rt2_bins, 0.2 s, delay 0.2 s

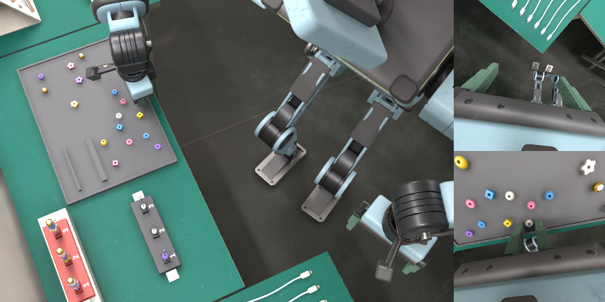R 418 -333 831, 0 0 -100, -42 -91 0, 22. L 426 284 1056, 0 0 -100, 0 -100 0, 110. Base. Camera 833 216 2099, -32 -22 -92, -64 76 4

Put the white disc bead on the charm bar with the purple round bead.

0 129 128 125 128 128 128 205 128 128 128 128 128 128 0 128 128 128
